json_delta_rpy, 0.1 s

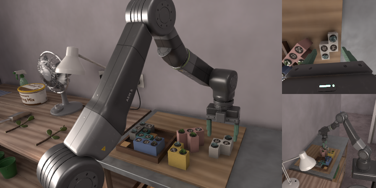R 553 -289 87, 0 0 -100, -12 -99 0, 85. Camera -231 -343 567, 84 41 -36, 41 -91 -9

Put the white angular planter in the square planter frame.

{"arm": {"position": {"x": 0.0, "y": 0.1, "z": -8.9}}}
